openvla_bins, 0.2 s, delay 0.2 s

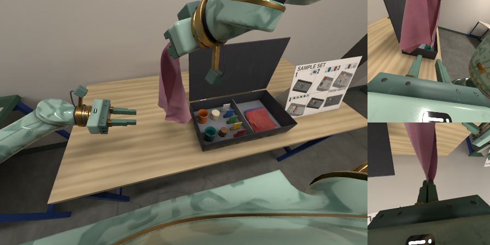R -25 -189 319, -52 -19 83, -77 53 -36, 2. L -182 -19 436, 93 2 37, 21 80 -56, 35. Base. Head -14 55. Camera 603, 0 -57 -82

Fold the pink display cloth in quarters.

128 128 128 128 128 128 0 128 128 128 128 128 128 82 128 128 128 128 128
